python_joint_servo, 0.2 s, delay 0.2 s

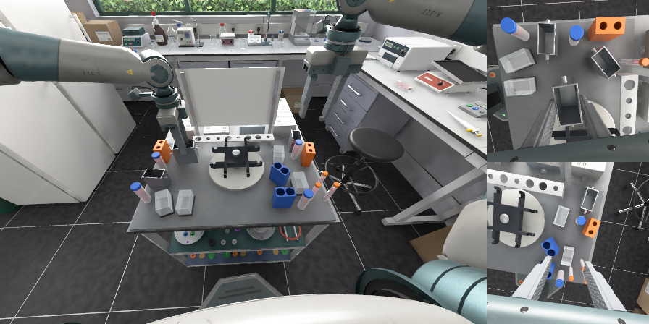R joints 120 50 -100 107 -68 97 -120, 545 -289 328, -1 1 -100, -6 -100 -1, 63. L joints 114 30 -115 102 -72 74 -25, 599 143 193, 0 -1 -100, 100 0 0, 44. Torso joints 727. Base. Camera 134 -11 600, 66 -9 -75, -14 -99 0
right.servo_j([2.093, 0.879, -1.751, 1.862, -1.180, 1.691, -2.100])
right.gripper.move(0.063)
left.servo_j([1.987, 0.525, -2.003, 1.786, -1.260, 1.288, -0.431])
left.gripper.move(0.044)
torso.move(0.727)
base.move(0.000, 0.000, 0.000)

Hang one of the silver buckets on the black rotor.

right.servo_j([1.978, 0.804, -1.800, 1.553, -1.293, 1.643, -2.264])
left.servo_j([2.030, 0.362, -1.922, 1.806, -1.180, 1.287, -0.304])
left.gripper.move(0.033)
torso.move(0.728)
